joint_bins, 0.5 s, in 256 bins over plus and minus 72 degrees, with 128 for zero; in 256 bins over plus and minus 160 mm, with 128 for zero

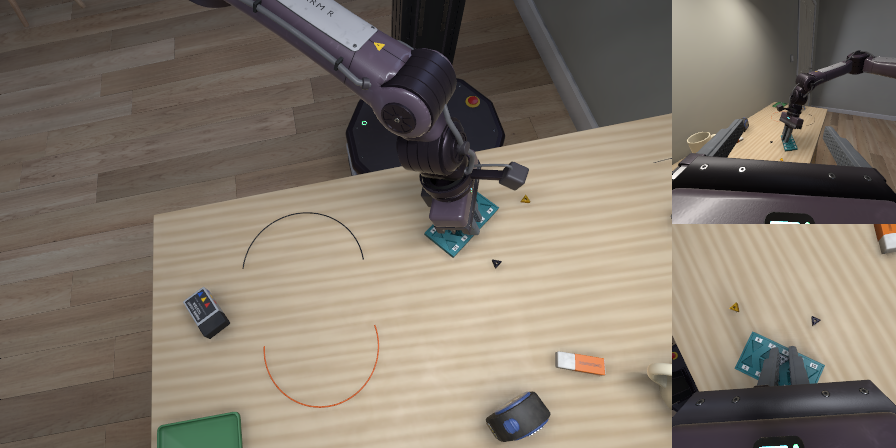R joints 100 41 -111 92 -51 12 -101, 569 -117 26, 17 37 -91, 91 -42 0, 12. L joints -13 54 38 131 -53 33 -116, 425 190 289, 42 -90 -7, -90 -42 -11, 110. Torso joints 622. Camera 813 -314 663, -41 -2 -91, 16 98 -10

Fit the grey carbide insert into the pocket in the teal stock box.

127 128 128 127 129 128 128 64 128 128 128 128 128 128 128 255 128
